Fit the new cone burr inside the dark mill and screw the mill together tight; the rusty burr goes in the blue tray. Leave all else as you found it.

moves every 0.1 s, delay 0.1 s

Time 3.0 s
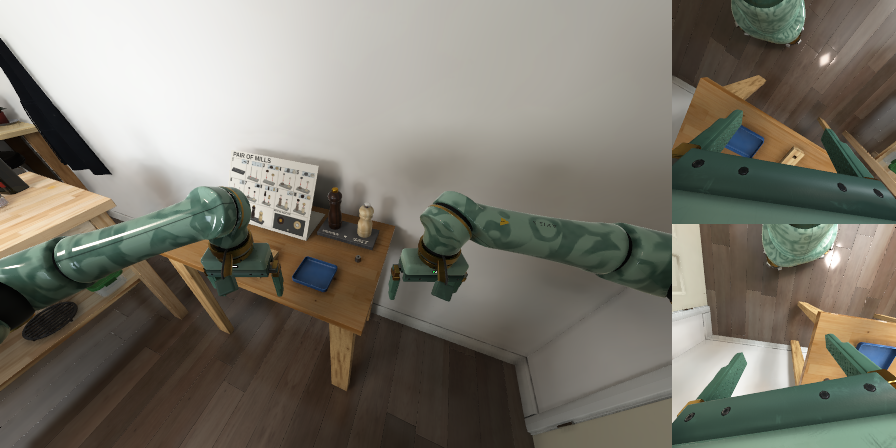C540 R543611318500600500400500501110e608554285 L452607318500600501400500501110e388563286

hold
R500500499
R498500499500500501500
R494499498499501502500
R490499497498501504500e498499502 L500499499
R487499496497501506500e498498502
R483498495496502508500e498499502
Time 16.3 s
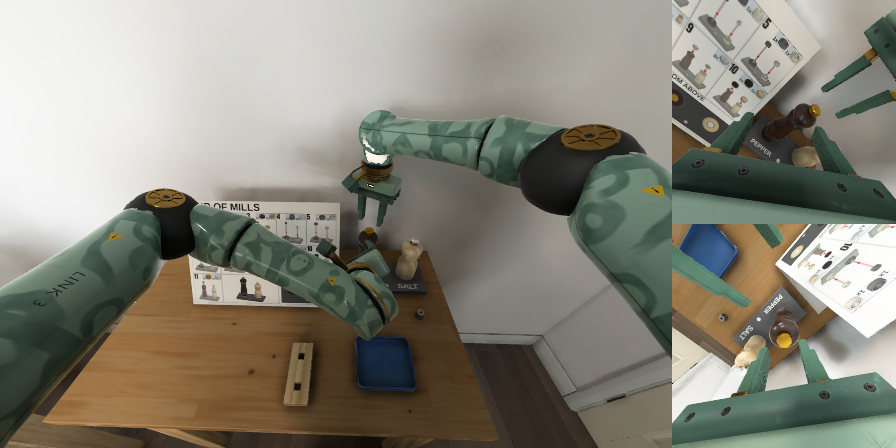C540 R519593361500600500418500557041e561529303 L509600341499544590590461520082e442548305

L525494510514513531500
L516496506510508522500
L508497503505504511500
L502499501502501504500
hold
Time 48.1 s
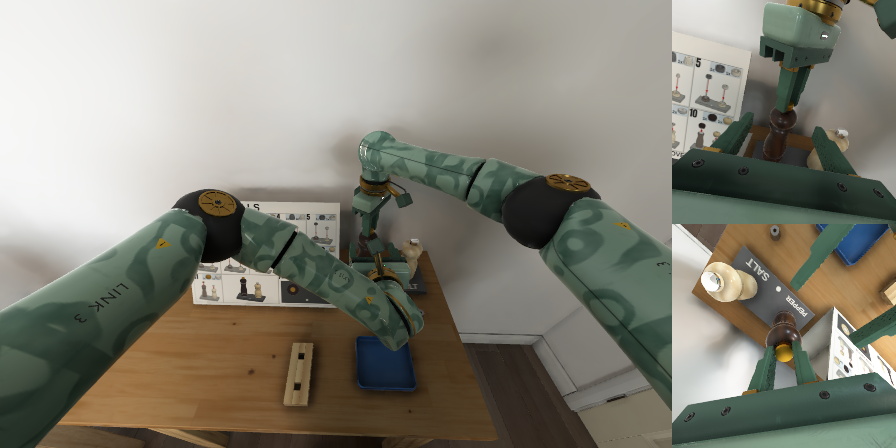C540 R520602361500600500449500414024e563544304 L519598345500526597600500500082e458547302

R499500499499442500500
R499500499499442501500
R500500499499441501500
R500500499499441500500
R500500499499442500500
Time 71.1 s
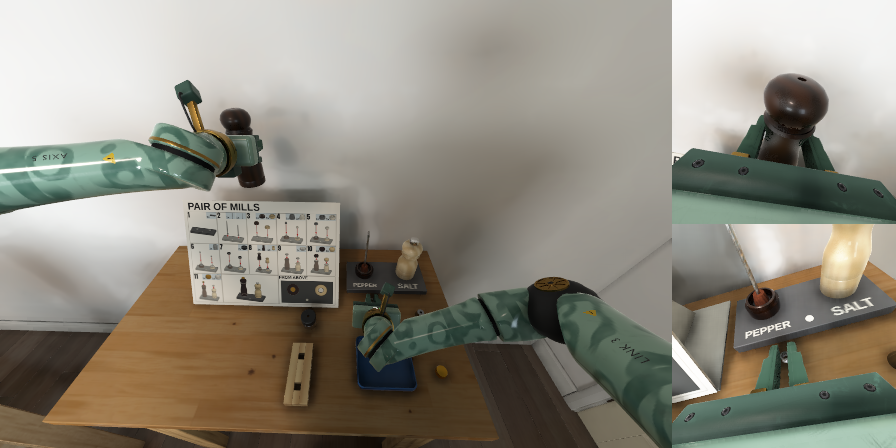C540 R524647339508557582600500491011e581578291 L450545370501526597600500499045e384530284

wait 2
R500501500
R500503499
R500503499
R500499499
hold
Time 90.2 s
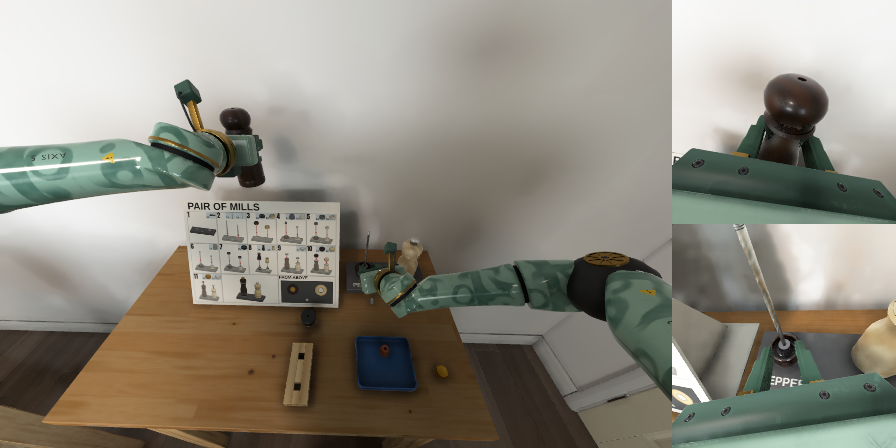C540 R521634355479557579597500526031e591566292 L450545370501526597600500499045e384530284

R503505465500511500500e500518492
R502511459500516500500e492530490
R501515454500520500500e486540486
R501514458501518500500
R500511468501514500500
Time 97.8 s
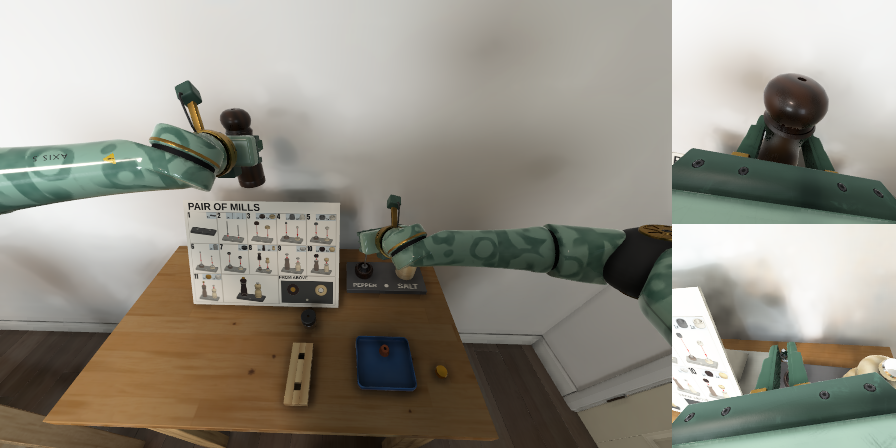C540 R519607363479557579597500526011e595556293 L450545370501526596600500499045e384530284

R501542499
R500541499500500500500
R500536499
R500529499
R501520499
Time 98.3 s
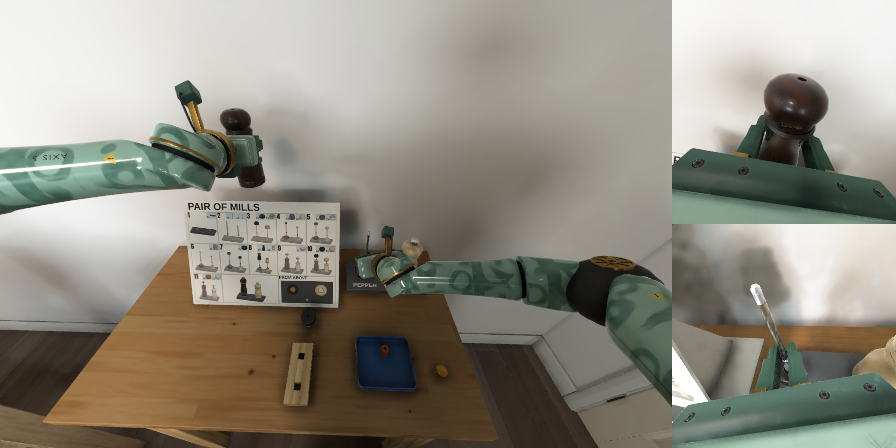C540 R519629363479557579597500526011e591569291 L450545370501526596600500499045e384530284

R501513499
R500506499
hold
R500499499
hold
R500499499500500500540
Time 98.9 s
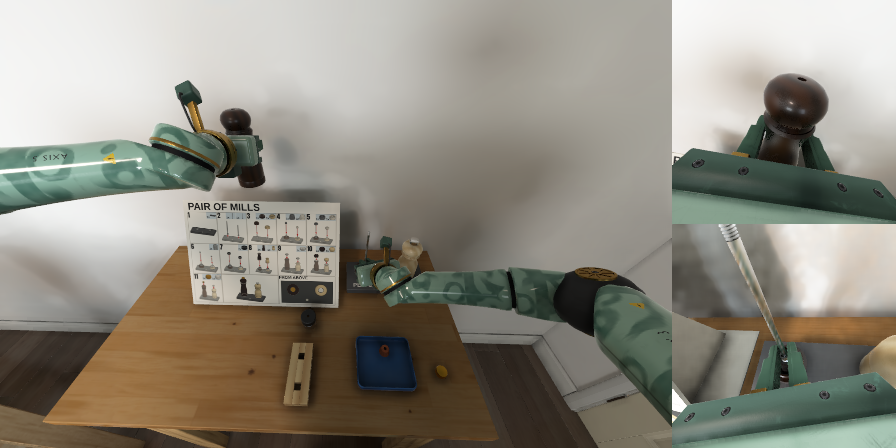C540 R519635363479557579597500526011e589572290 L450545370501526597600500499045e384530284

R500500500500500500540
R500500500500500500538
hold
R501498497
R504494486
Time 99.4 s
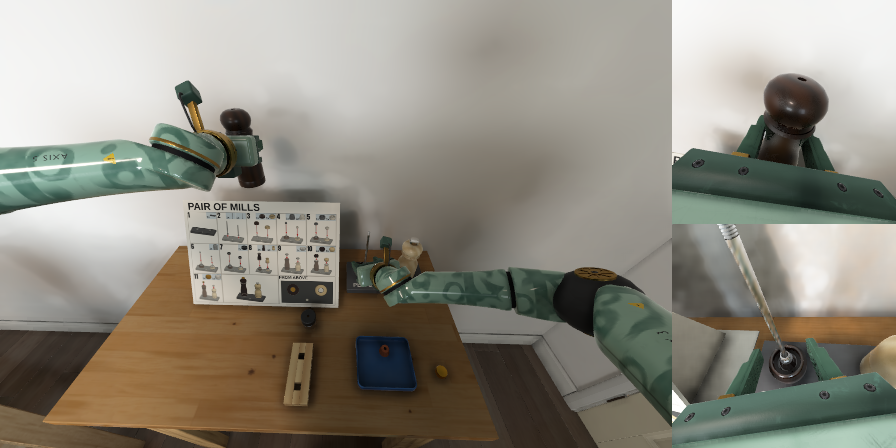C540 R519635363479557579597500526060e589573290 L450545370501526596600500499045e384530284

R506490475e516495494
R504491470500498500500
R498494470500496500500
R484500468500489500500
R471505465500483500500
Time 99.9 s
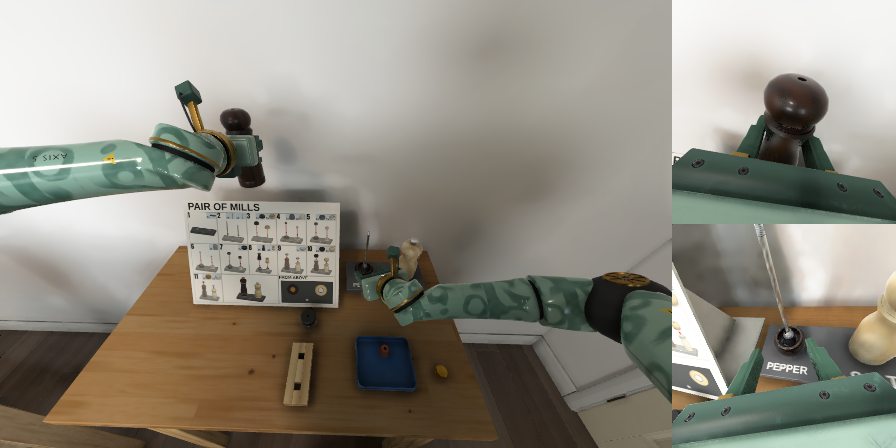C540 R520632350475557578595500530060e596571287 L450545370501526597600500499045e384530284

R460508459500477500500
R454510453500473500500
R452510450500472500500
R454510452499473500500
R462509459499477500500
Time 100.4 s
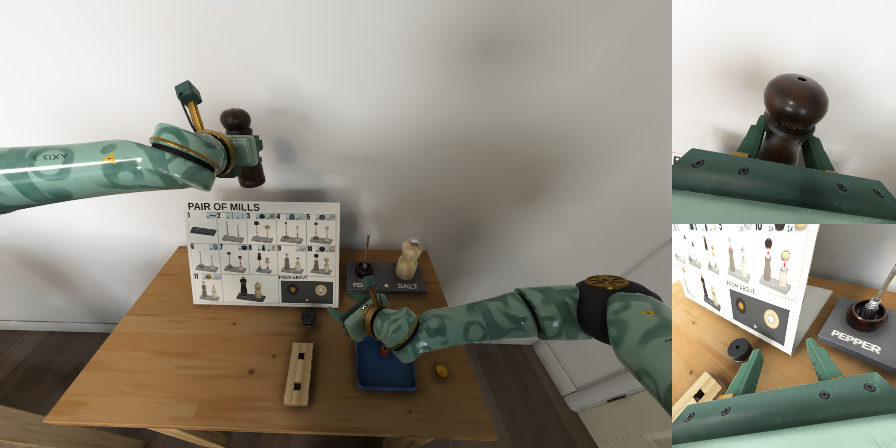C540 R497637327444557560573499568060e594573288 L450545370501526596600500499045e384530284

R473506470500483500500
R486503484500491501500
R495501494
hold
hold
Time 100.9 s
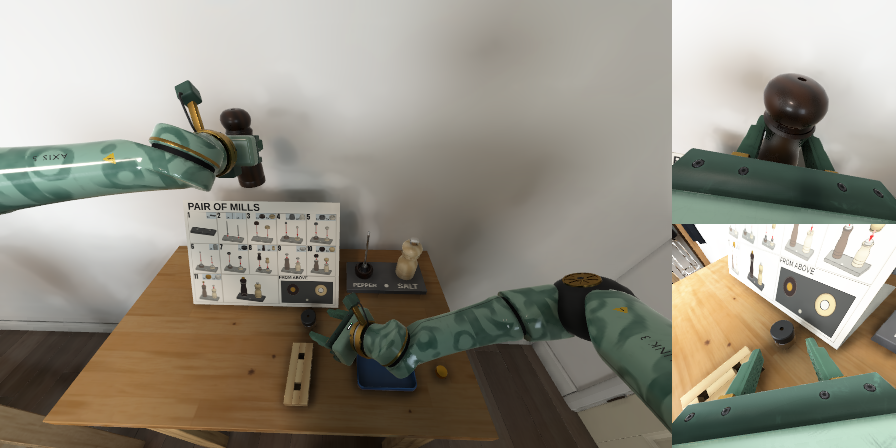C540 R488639316433557548558500581060e589575290 L450545370501526597600500499045e384530284

R500499500
hold
hold
R500499501
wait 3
R491505505
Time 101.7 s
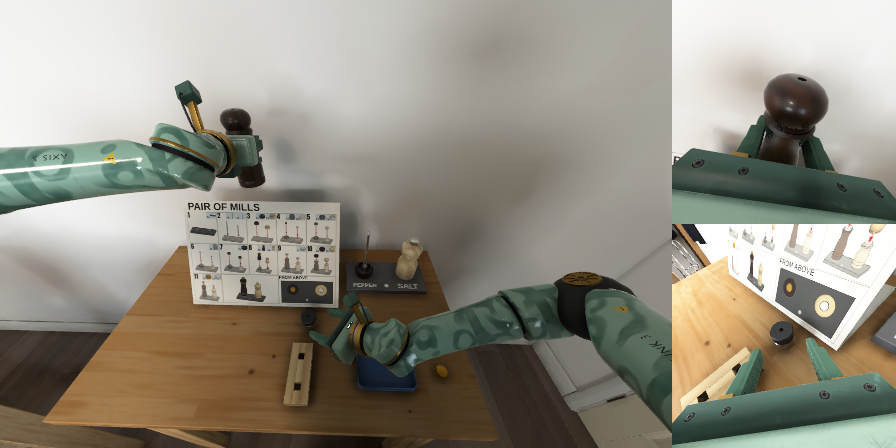C540 R488639316433557547558500581060e589574290 L450545370501526596600500499045e384530284

R483510511
R482511512
R485509510
R487507508
R488506508
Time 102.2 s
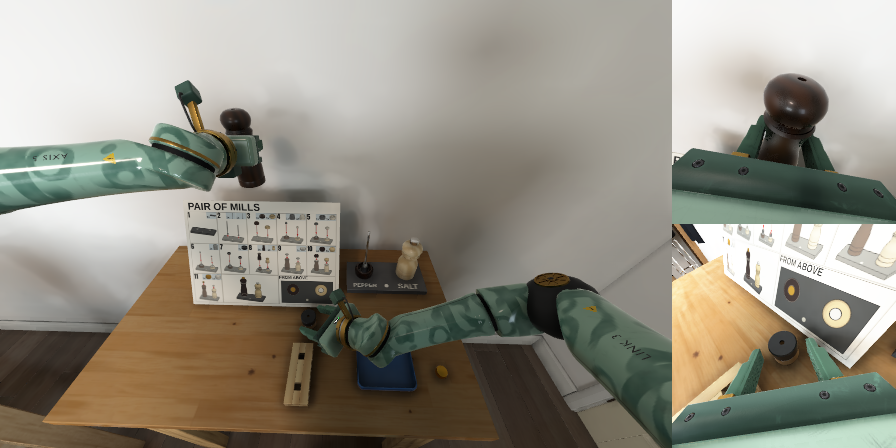C540 R480644322433557547558500581060e581577292 L450545370501526596600500499045e384530284

R493504505
hold
hold
hold
R500500500
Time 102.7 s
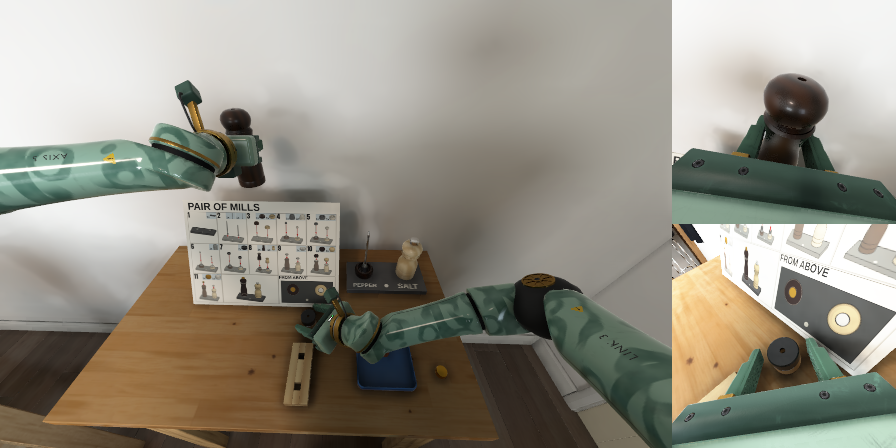C540 R477645324433557548558500581060e577578292 L450545370501526597600500499045e384530284

R500500500500500500468
hold
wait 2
R500498499
R500492499
R501483500
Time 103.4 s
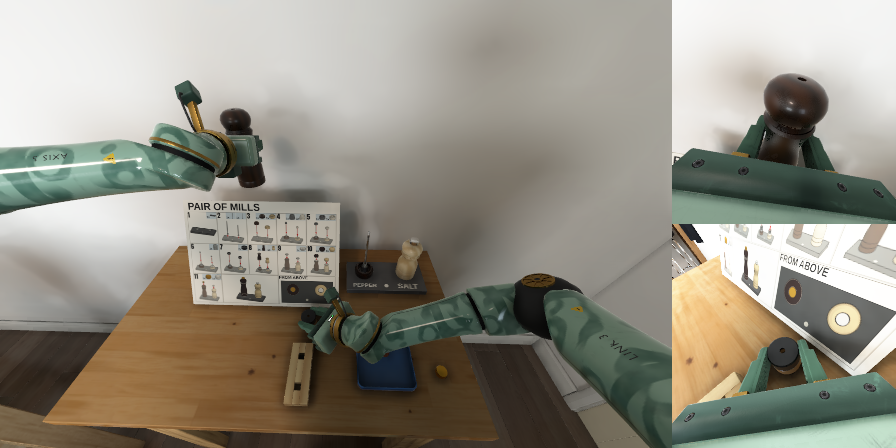C540 R477645324433557547558500581038e577578292 L450545370501526596600500499045e384530284

R505475503500502500500
R511469507500505500500
R523464513500510500500e517474505
R534461519500515500500
R542459523500519500500
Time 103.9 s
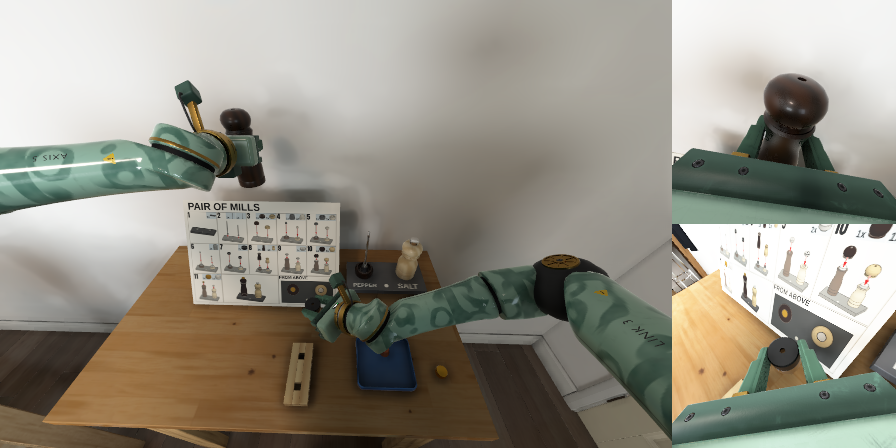C540 R483632327437557552564500577038e582569295 L450545370501526597600500499045e384530284

R545457525500520500500
R546455525500521500500
R546455525501521500500
R547456525501521500500
R545458524500520500500
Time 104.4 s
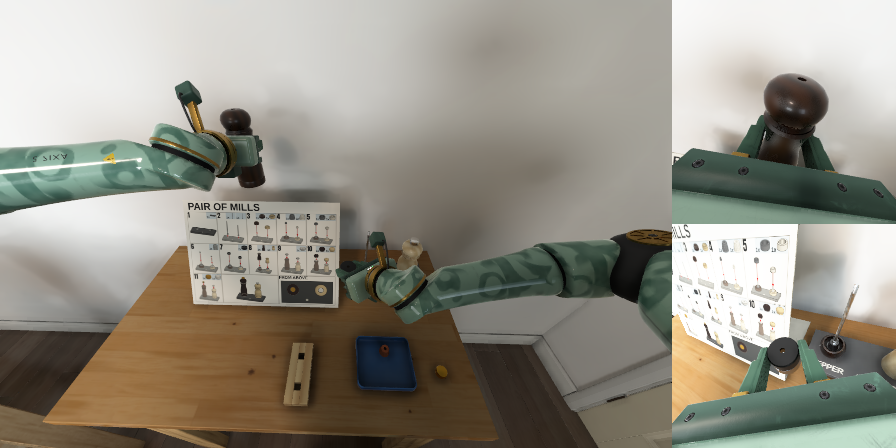C540 R506610339459557571587500550038e597555292 L450545370501526597600500499045e384530284

R537465519500516499500
R527474514500512499500
R514485507501507500500
hold
R501499500500501500500
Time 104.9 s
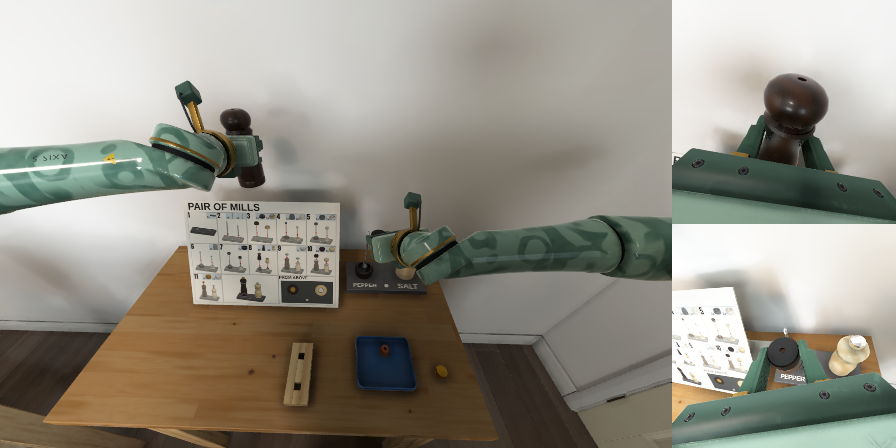C540 R523594348478558579596500526038e603546289 L450545370501526597600500499045e384530284

hold
hold
hold
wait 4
R497500509
R495500519
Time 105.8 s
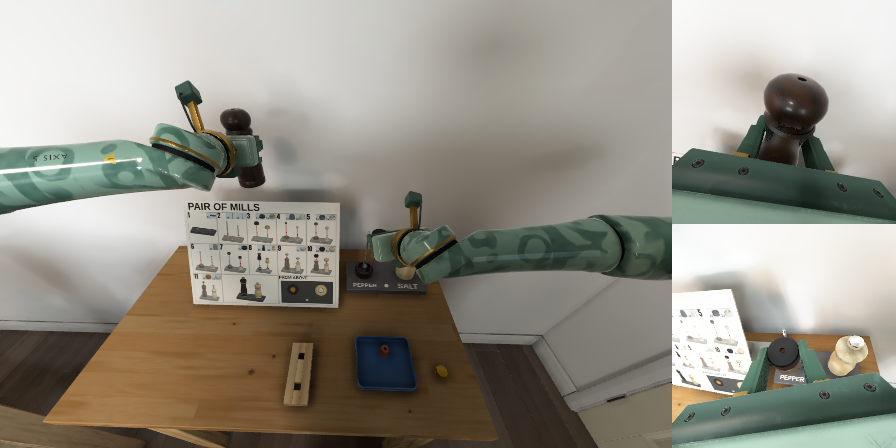C540 R523594348479558579597500526038e603546289 L450545370501526597600500499045e384530284

R494500523
R494500523
R494500522e487497508
R495500520
R497499512
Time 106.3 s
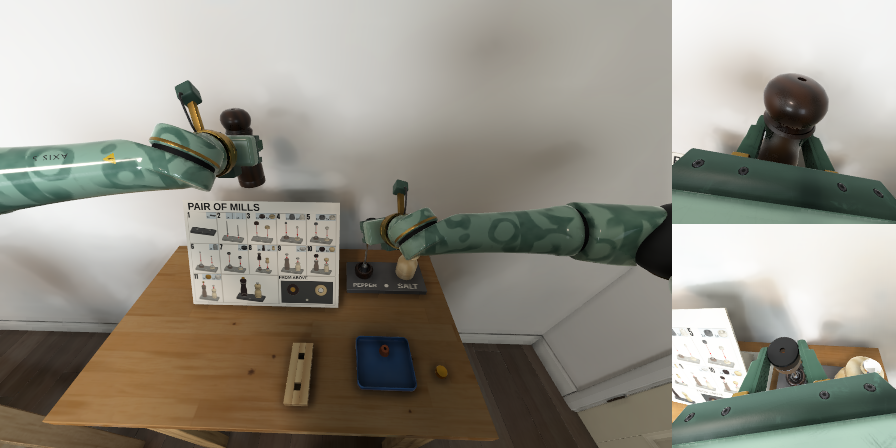C540 R520595360479558579597500526038e598545293 L450545370501526596600500499045e384530284

R499500504
R500507499
R500516498
R500520499
R500518499
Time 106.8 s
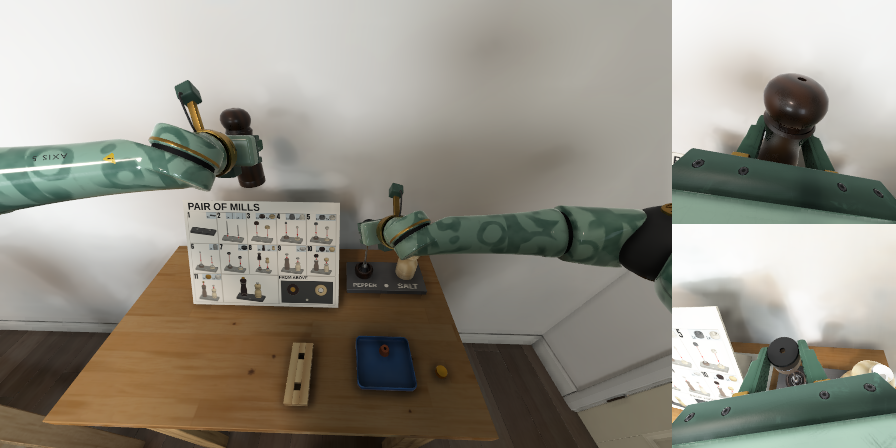C540 R519599363479558579597500526038e596547294 L450545370501526596600500499045e384530284

R500510499
R500503499
hold
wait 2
R501499499
R501500499
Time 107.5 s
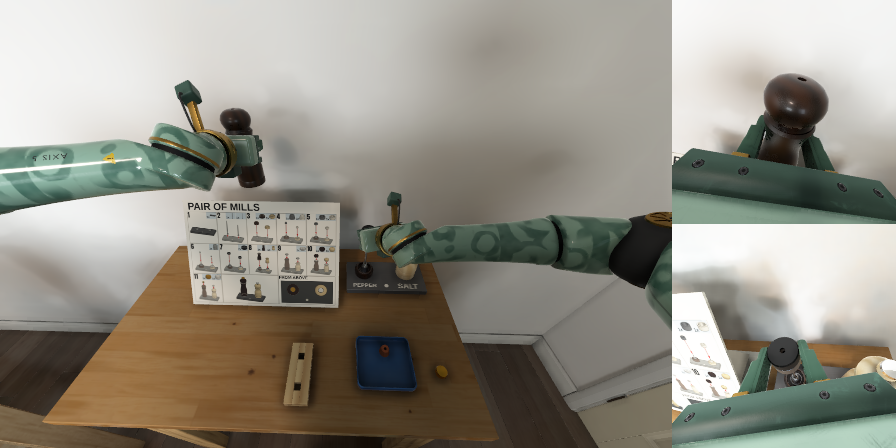C540 R519603363479558579597500526038e595550294 L450545370501526596600500499045e384530284

R501502499
R501504499
R500505499
R500504500
R500502500
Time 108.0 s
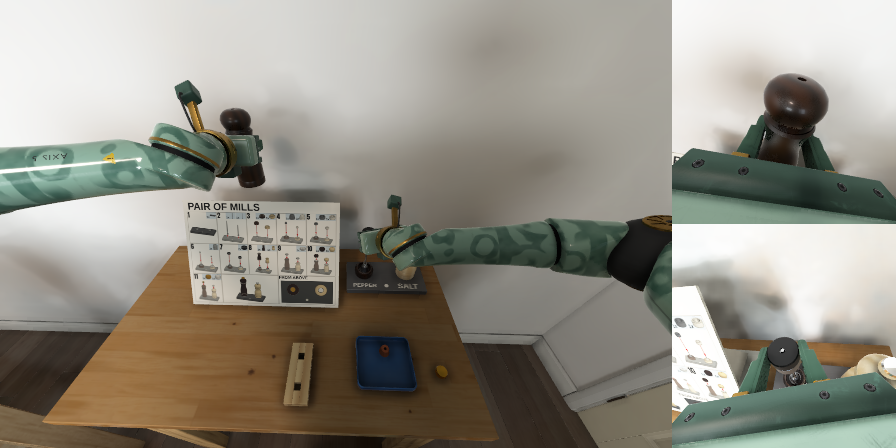C540 R519606363479558579597500526038e595552294 L450545370501526596600500499045e384530284

R500501499
hold
hold
R500512499
R500525500
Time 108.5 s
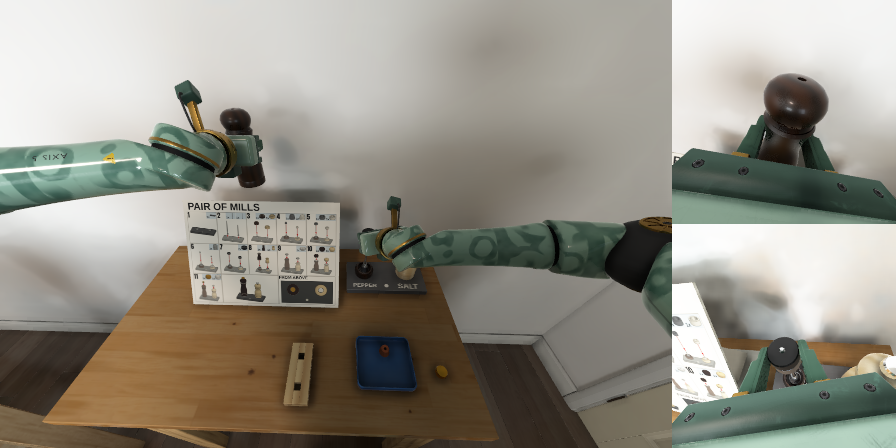C540 R519606363479558579597500526038e595552294 L450545370501526597600500499045e384530284

R500533500
R500535499
R500536499
R500534499
R500530499
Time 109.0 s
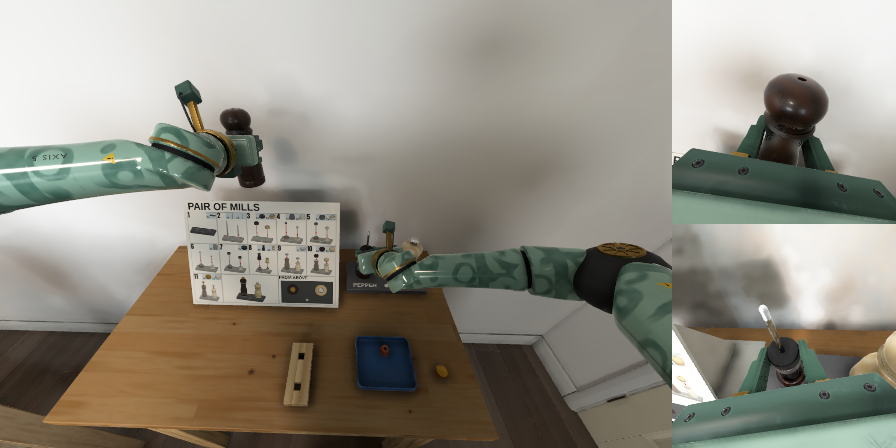C540 R519625363479558579597500525038e592563293 L450545370501526596600500499045e384530284

R500525499
R500514499
hold
hold
hold
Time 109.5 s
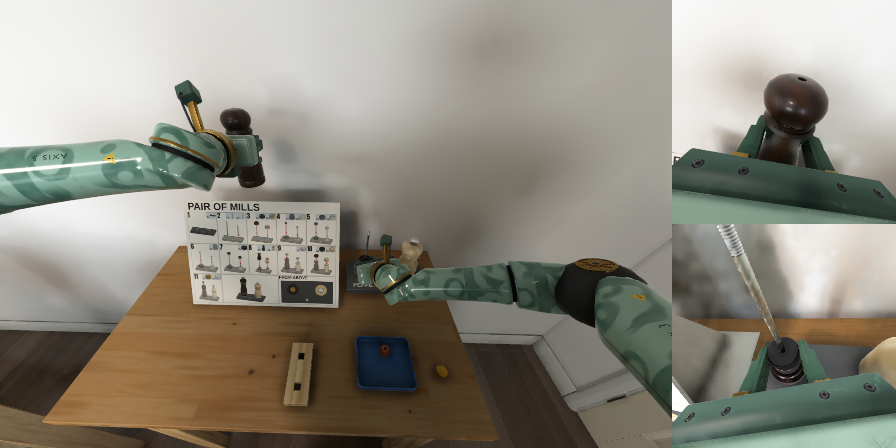C540 R519634363479558579597500525038e589569292 L450545370501526597600500499045e384530284

hold
R500500499
R500502499
R500504499
R500504499501500500500
R500504500
R500504500
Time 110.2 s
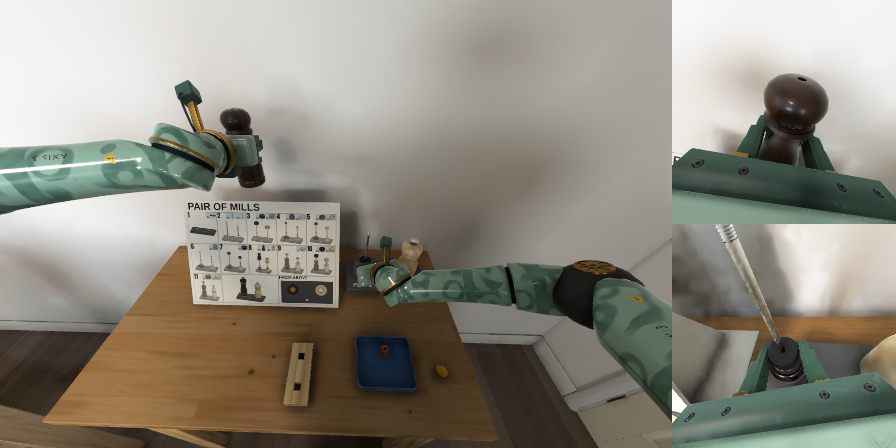C540 R519635363479557579597500525038e588570292 L450545370501526596600500499045e384530284

R500503499
R500501499
hold
hold
R500500499500500500522
hold
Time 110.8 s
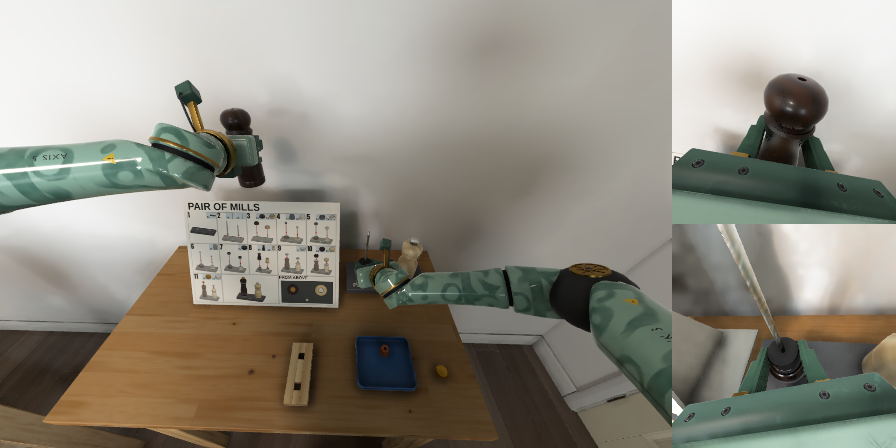C540 R519637363479557580597500525038e588572292 L450545370501526597600500499045e384530284

hold
R500499500
R502497493e504496500
R505494481
R508491472
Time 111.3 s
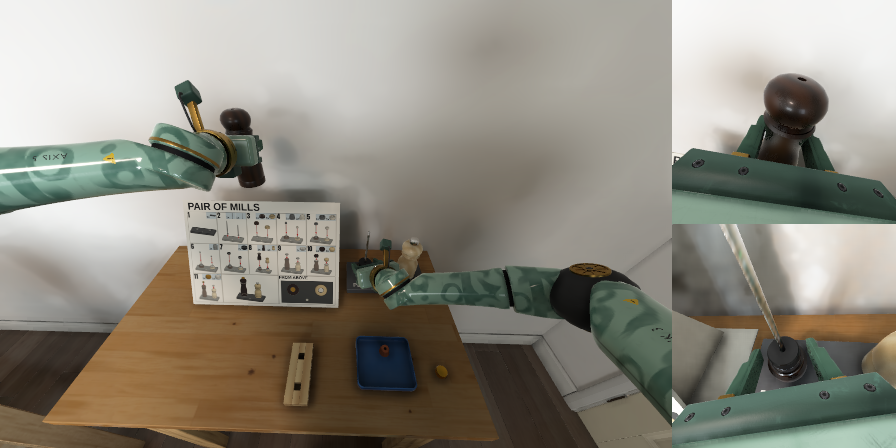C540 R519637362479557579597500525060e589571291 L450545370501526596600500499045e384530284

R509491468
R511494468495504505500
R515498468487513514500
R519502467480522521500
R522504465477528524500
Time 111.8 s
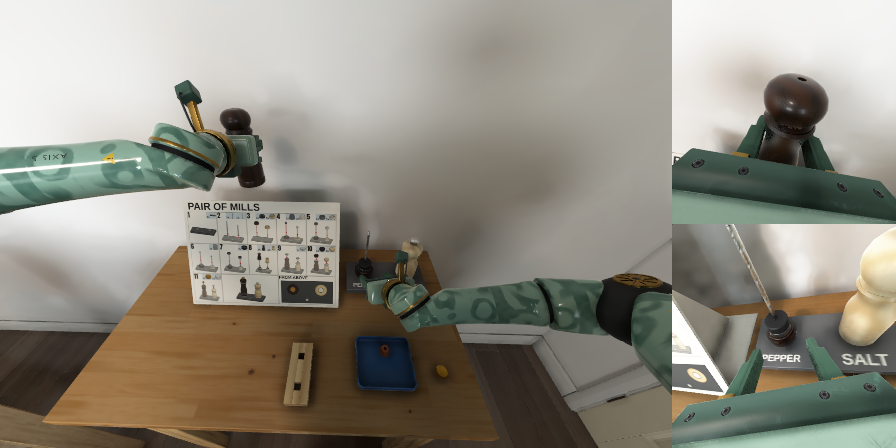C540 R525634346480562576598511517060e600571285 L450545370501526597600500499045e384530284

R523504464475531524500e521499483
R524504463475534523500e520496484
R523504463476536521500e518497484
R523504462477538519500e516497484
R524504462477539516500
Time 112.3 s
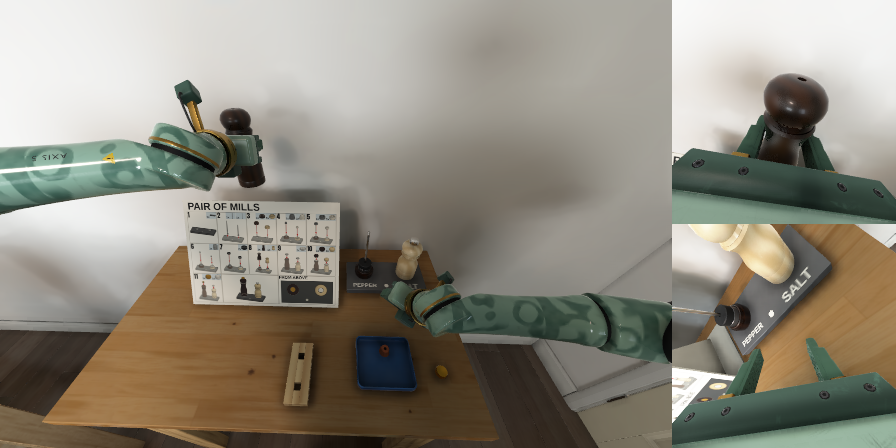C540 R537635327486583554576544452060e611570276 L450545370501526597600500499045e384530284

R524503462477540513500
R524503462478542511500
R524503462479543508500
R524503462480543505500
R522502463481542502500
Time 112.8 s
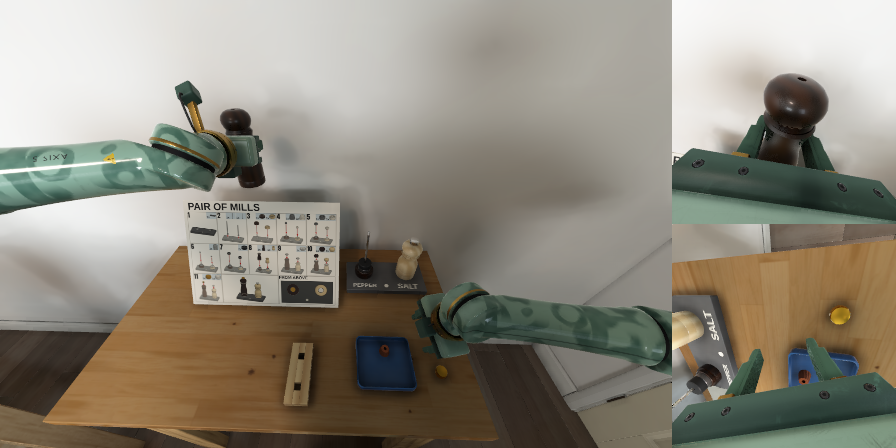C540 R549637307494597525509525404060e618568268 L450545370501526596600500499045e384530284

R519501468484537500500
R515500475488528499500
R509500484492517499500
R504500493496508499500
hold
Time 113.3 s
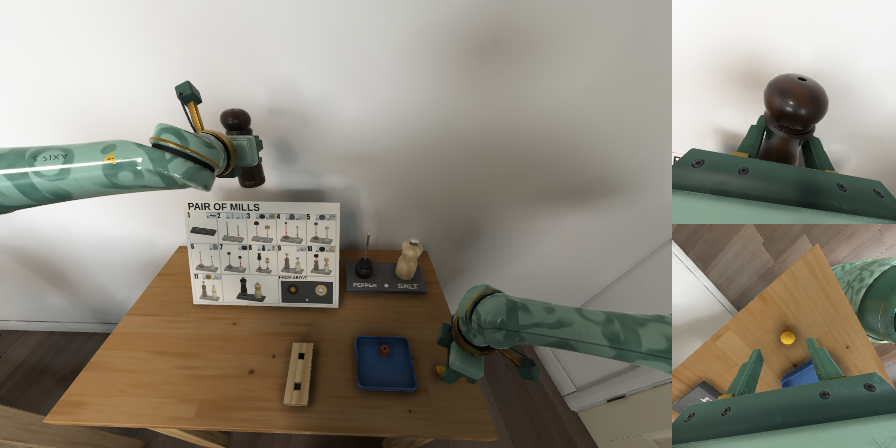C540 R558638293500600501454501411060e622565263 L450545370501526597600500499045e384530284

hold
R499509498500499500480 L509502498
R498518497 L519505497
R499519498 L530508497
R500516499 L536510496
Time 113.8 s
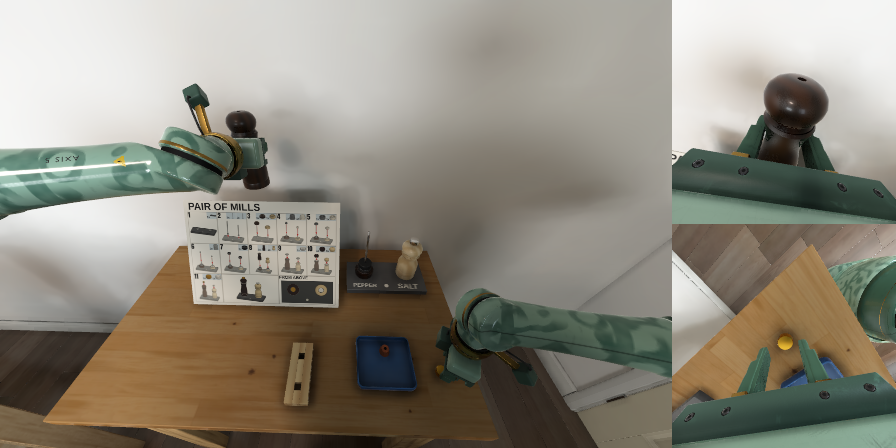C540 R558642292500600500453500412040e621567264 L453546369501526597600500499045e387530286

R500515499 L540512495
R500514499 L541513495
R500508499 L542513496
L542514497e537505518
L542515497
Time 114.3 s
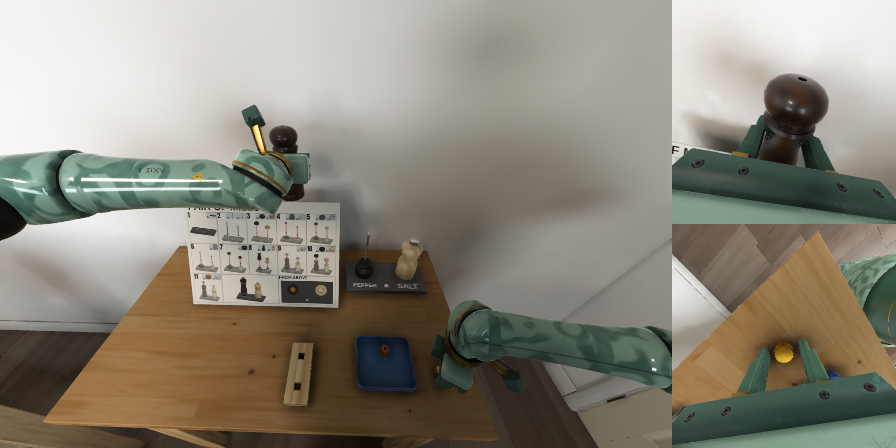C540 R558649292500600500453500412040e620571263 L474553367500526597600500500045e403533297

L541516497
L540517498
L540517499
L540518499
L540518499
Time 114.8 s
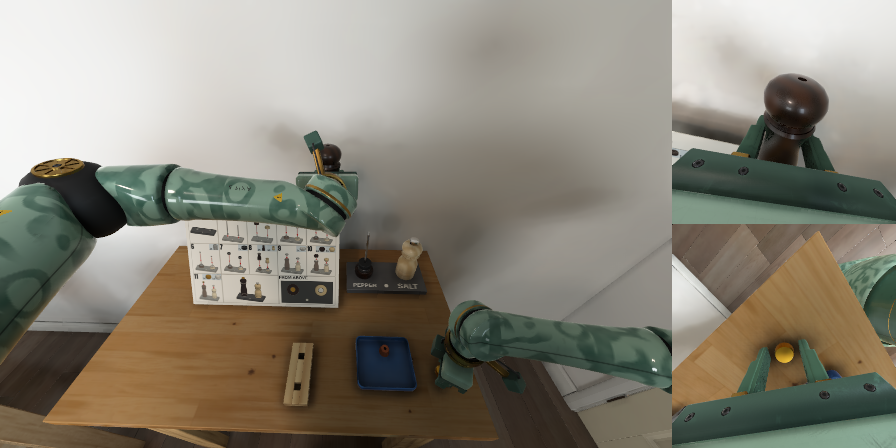C540 R558649292500600500453500412040e620571263 L496562367500526597600500500045e425539304

L539519499e539510502
Re500497502 L537518500
L531517500
L524516500
L515518499
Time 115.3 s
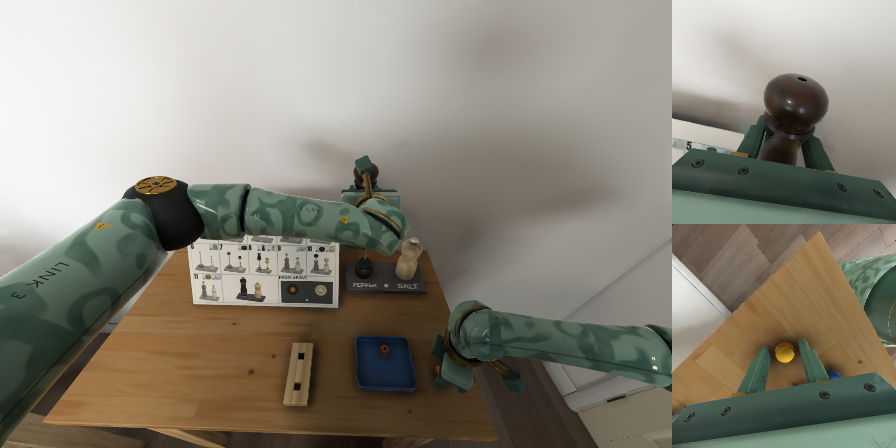C540 R558649292500600500453500412040e620570264 L516572367500526597600500500045e445545305

R499500499 L508520499
L503524499
L501526500
L500529500
L499531499
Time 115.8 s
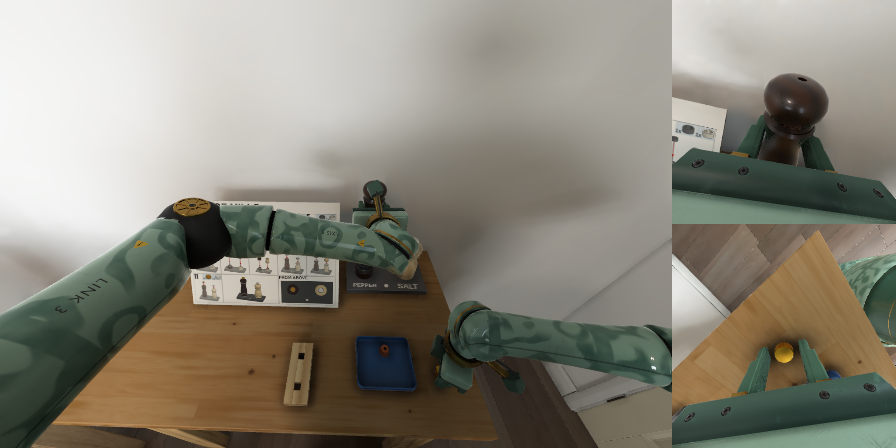C540 R558649292500600500453500412040e620570264 L521584367501526597600500499045e451552303

L500532498
L500532498
L500530499e506513496
L499528499e506511496
L500522499499500500500
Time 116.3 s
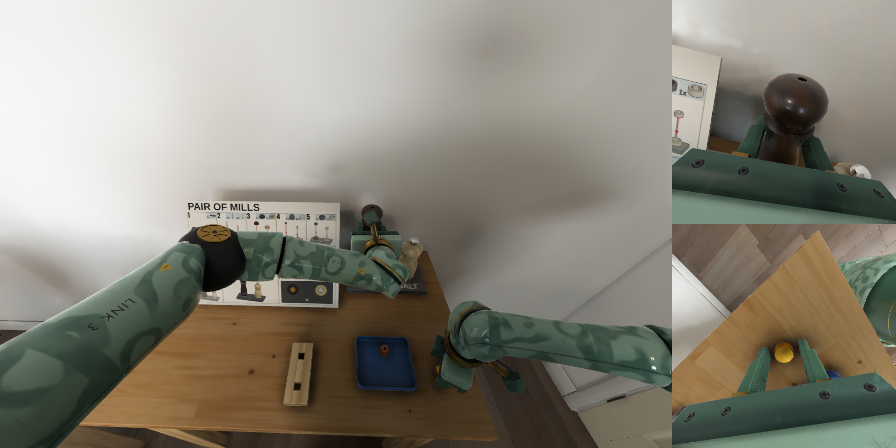C540 R558649292500600500453500412040e620570264 L521601367501526597600500499045e454561301

L500514499
L500507498
hold
hold
L499499500
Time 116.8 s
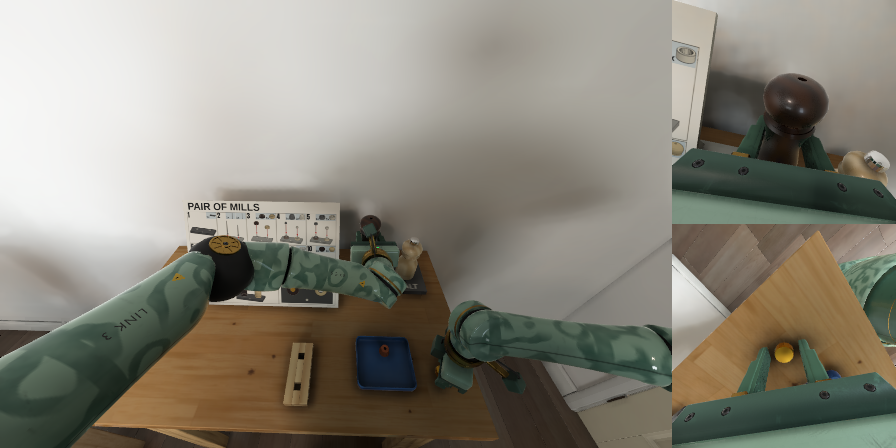C540 R558649292500600500453500412040e620570264 L521608367501527596600500499045e456564300

hold
L499500501
L499502501
L500504501
L500505500
hold
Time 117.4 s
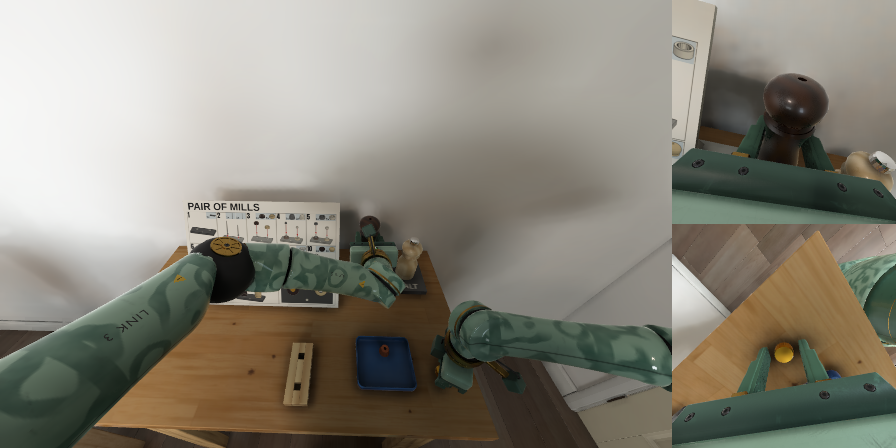C540 R558649292500600500453500412040e620570264 L520610368500526596600500500045e456565299

L500501499
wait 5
L499498499
hold
hold
hold
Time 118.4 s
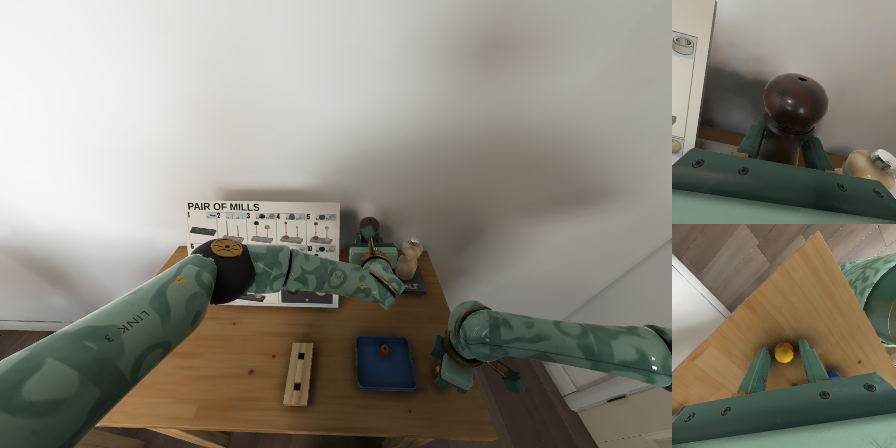C540 R558649292500600500453500412040e620570264 L520610368501527596600500499045e456565299

L500506500
L500513501
L500517502
L500516502
L499513501
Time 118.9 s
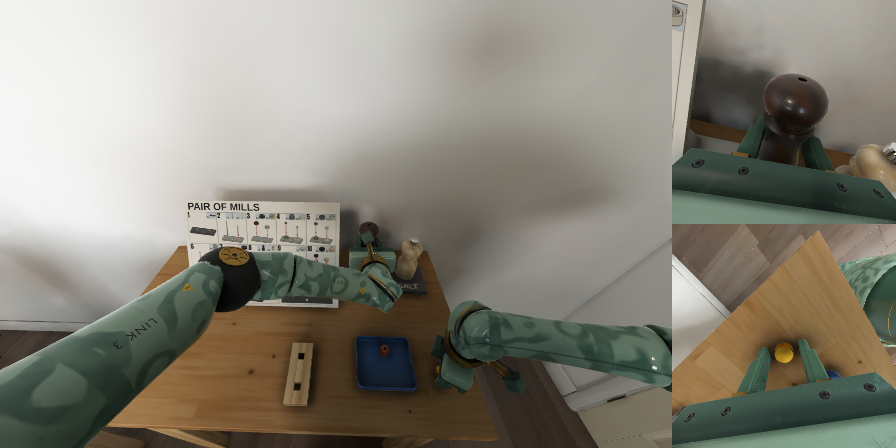C540 R558649292500600500453500412040e620570264 L520616369500526596600500500045e458568298

L500509500
L500506500
L500505499
L499505499
L499506500
